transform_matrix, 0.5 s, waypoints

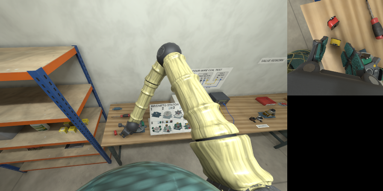R 569 59 84, 30 33 -89, 75 -67 1, 52. Base. Camera 133 -17 878, 73 -15 -66, -21 -98 0
matrix: 0.592 0.746 0.305 0.569 0.667 -0.666 0.334 0.059 0.452 0.005 -0.892 0.084; gripper: 0.052
base: 0.000 0.000 0.000

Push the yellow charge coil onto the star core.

matrix: 0.587 0.751 0.303 0.570 0.668 -0.660 0.344 0.060 0.459 0.001 -0.889 0.032
